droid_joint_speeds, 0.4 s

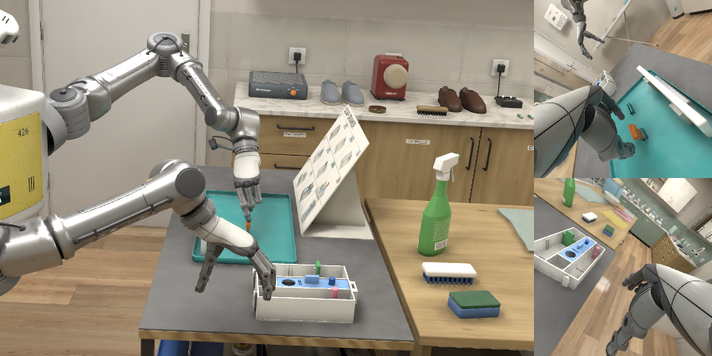R joints 73 43 -48 85 -118 75 -150, 711 -62 134, 2 1 -100, 93 37 2, 104, tips 9 -10 133, 25 112 135, 7 113 135, -11 113 131. L joints 84 104 -96 126 114 -32 -45, 519 407 77, 20 7 -98, -41 91 -2, 30, tips 13 -19 134, 16 -83 136, 7 -47 80, -11 -44 71. Torso joints 645. Base. Camera 1211 -1119 760, -37 87 -33, 91 41 6

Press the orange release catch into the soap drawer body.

[0.00, 0.00, 0.00, 0.00, 0.00, 0.00, 0.00, 0.00, 0.000, 0.000, 0.000, 0.000, 0.000, 0.000, 0.000, 0.000, 0.000, 0.000, 0.000, 0.000, -0.09, -0.06, -0.04, 0.00, -0.10, 0.12, 0.03, 0.80, 0.003, -0.017, 0.000, 0.000, 0.019, 0.000, 0.000, 0.000, 0.000, 0.000, 0.000, 0.000, 0.000, 0.000, 0.000, 0.000]
